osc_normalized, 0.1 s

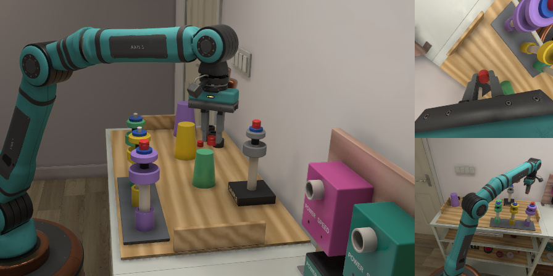R 842 -134 1064, 0 0 -100, -100 -1 0, 23. Base. Camera 1163 -1150 1436, -29 90 -33, 95 32 4

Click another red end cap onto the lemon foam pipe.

[-0.138, 0.005, 0.044, 0.000, -0.001, -0.072, 0.75, 0.000, 0.000, 0.000]
